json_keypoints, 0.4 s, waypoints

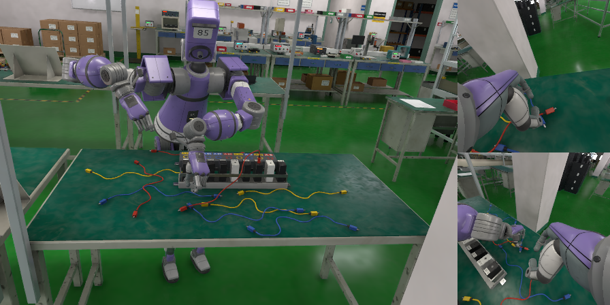R 404 -297 266, -11 42 -90, 99 4 -10, 9, tips 18 30 106, 18 64 108, 6 43 74, -10 40 66. L 549 -197 79, 2 -24 -97, -100 -8 0, 11, tips 18 -28 107, 18 -66 108, 6 -43 74, -10 -40 66. Base. Camera 1518 -576 692, -81 43 -40, 44 89 7
{"right": {"points": [416.5, -347.5, 373.8, 389.0, -297.3, 267.2, 418.1, -296.3, 264.3], "thumb": [17.7, 29.7, 106.3], "index": [17.8, 64.4, 108.0], "middle": [6.4, 43.5, 73.8], "ring": [-9.9, 40.2, 66.0]}, "left": {"points": [546.6, -168.3, 195.5, 533.3, -198.3, 79.0, 564.4, -195.7, 79.0], "thumb": [18.0, -28.3, 106.6], "index": [17.8, -65.7, 107.8], "middle": [6.1, -43.3, 74.1], "ring": [-10.1, -40.4, 66.2]}, "base": [0.0, 0.0, 0.000]}

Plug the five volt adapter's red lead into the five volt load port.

{"right": {"points": [416.2, -348.4, 373.5, 389.0, -298.3, 267.0, 417.5, -297.5, 264.0], "thumb": [17.7, 28.9, 106.1], "index": [17.2, 63.9, 108.4], "middle": [6.4, 43.9, 73.4], "ring": [-9.9, 40.6, 66.0]}, "left": {"points": [548.8, -188.3, 113.6, 537.9, -219.6, -2.8, 568.8, -214.5, -2.8], "thumb": [18.0, -28.2, 106.6], "index": [17.8, -65.8, 107.8], "middle": [6.1, -43.4, 74.6], "ring": [-10.1, -40.0, 65.4]}, "base": [0.1, 0.1, 0.000]}
